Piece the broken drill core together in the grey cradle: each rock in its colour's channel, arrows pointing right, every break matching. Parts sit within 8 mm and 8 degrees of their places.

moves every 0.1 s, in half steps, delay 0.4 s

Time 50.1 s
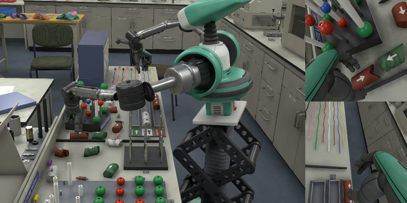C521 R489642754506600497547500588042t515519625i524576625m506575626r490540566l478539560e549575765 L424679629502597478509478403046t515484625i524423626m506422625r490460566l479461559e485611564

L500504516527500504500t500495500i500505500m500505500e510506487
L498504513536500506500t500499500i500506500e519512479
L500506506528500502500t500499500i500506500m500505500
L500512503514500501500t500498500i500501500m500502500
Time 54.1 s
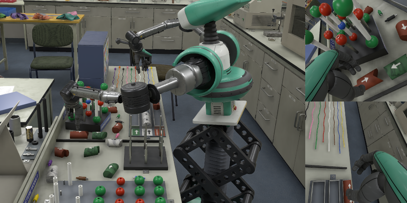C521 R489642754506600497547500588042t515519625i524576625m506575626r490540566l478539560e549575765 L424672632500600501506501400030t515476625i524431625m506431626r490460566l479461560e490611558

L500504500t500506500i500494500m500494500
L500508500t500509500i500492500m500491500
L502510499
L502512499i500496500
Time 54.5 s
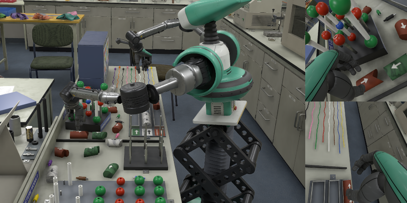C521 R489642754506600497547500588042t515519625i524576625m506575626r490540566l478539560e549575765 L424672633500600501505501400029t515475625i524431625m506431626r490460566l479461560e489612559

L500512500
L500512500
L500510500
L500512500498500501500
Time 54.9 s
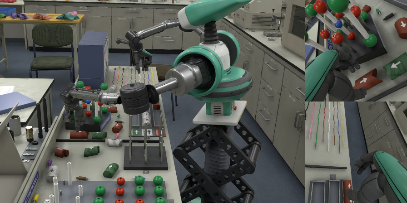C521 R489642754506600497547500588042t515519625i524576625m506575626r490540566l478539560e549575765 L424674633500600501505501400043t515482625i524424625m506424626r490460566l479461560e489612559

L500512500
L501512502
L500510500
L500510500
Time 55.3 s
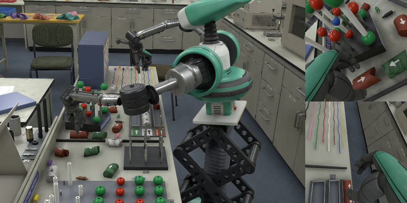C521 R489642754506600497547500588042t515519625i524576625m506575626r490540566l478539560e549575765 L424676633500600501505501400046t515484625i524423625m506422626r490460566l479461560e489613559

L502512499
L502512499
L500512500t500497500i500501500m500502500
L500510500t500493500i500505500m500506500
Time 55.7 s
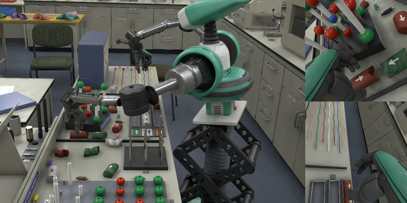C521 R489642754506600497547500588042t515519625i524576625m506575626r490540566l478539560e549575765 L424679633500600500505500400046t515484625i524423625m506422626r490460566l479461560e489614560

L500510500
L500506500t500494500i500505500m500506500
Lt500499500i500502500m500502500
Lt501491498i499503499m500504498r500500499l500500499
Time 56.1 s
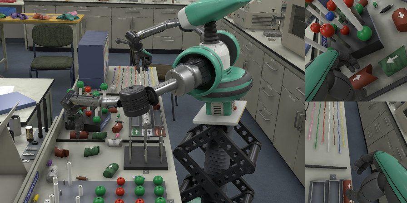C521 R489642754506600497547500588042t515519625i524576625m506575626r490540566l478539560e549575765 L424681633500600500505500400044t515483625i524423625m506423626r490460566l479461560e489615560

Lt501481495i499508498m500508497r500500497l500500497
Lt502476493i499511498m499511496l501500497
L500490500t502479494r500500497
L500478500t502479494i499512498m499512497r500500497l501499497
